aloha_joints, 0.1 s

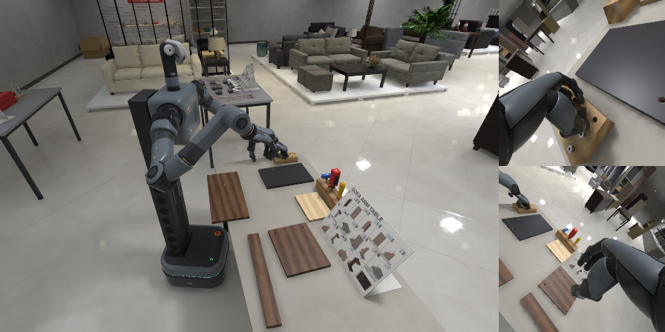R joints 12 67 19 123 87 -90 -1, 492 -341 1255, 1 1 -100, 82 58 1, 41, tips 17 18 123, 26 76 124, 6 75 124, -15 76 121. L joints 29 31 -21 37 58 -29 -22, 622 440 764, 0 0 -100, -100 7 0, 4, tips 18 -32 107, 25 -61 108, 6 -44 75, -13 -40 66. Torso joints 799. Base. Camera 528 -1222 1799, -8 83 -56, 100 8 -1
[0.506, 0.544, -0.369, 0.649, 1.013, -0.499, -0.378, 0.04, 0.018, -0.032, 0.107, 0.025, -0.061, 0.108, 0.006, -0.044, 0.075, -0.013, -0.040, 0.066, 0.201, 1.163, 0.325, 2.150, 1.510, -1.564, -0.022, 0.43, 0.017, 0.018, 0.123, 0.026, 0.076, 0.124, 0.006, 0.075, 0.124, -0.015, 0.076, 0.121, 0.799, 0.000, 0.000, 0.000]

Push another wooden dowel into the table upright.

[0.512, 0.540, -0.369, 0.626, 1.033, -0.493, -0.403, 0.00, 0.018, -0.040, 0.104, 0.024, -0.052, 0.104, 0.006, -0.044, 0.072, -0.013, -0.040, 0.063, 0.207, 1.165, 0.320, 2.148, 1.510, -1.564, -0.019, 0.43, 0.017, 0.017, 0.123, 0.026, 0.076, 0.124, 0.006, 0.075, 0.124, -0.016, 0.076, 0.121, 0.799, 0.000, 0.000, 0.001]
